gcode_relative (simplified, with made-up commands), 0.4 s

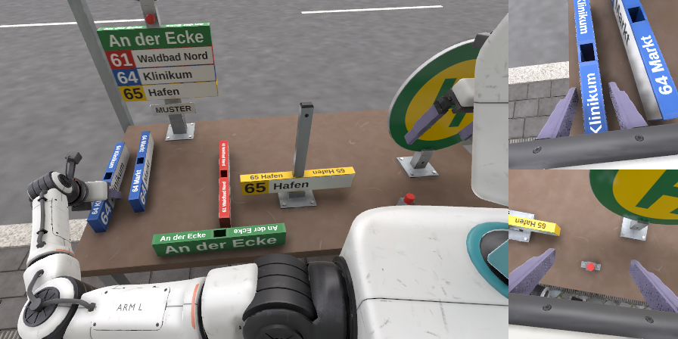R 467 -134 266, 34 10 -94, 19 -98 -3, 128. L 438 754 29, 60 12 -80, 19 -98 0, 54. Base. Camera -77 256 664, 72 6 -69, 7 -100 -2

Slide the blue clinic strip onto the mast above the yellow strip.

T2 G91 G1 X0.1 Y0.3 Z-2.3 A0.0 B0.0 C0.0 S14.0
